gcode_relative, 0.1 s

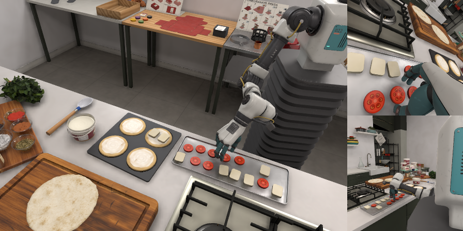R 468 -440 36, 0 0 -100, 68 -73 0, 53, tips 15 13 124, 24 81 126, 6 81 125, -10 40 66, -21 39 60. Base. Camera 1131 -634 758, -77 -3 -64, -10 99 6

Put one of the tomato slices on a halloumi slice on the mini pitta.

G91 G1 X-0.1 Y0.0 Z-4.3 A0.0 B0.0 C0.0 S53.3
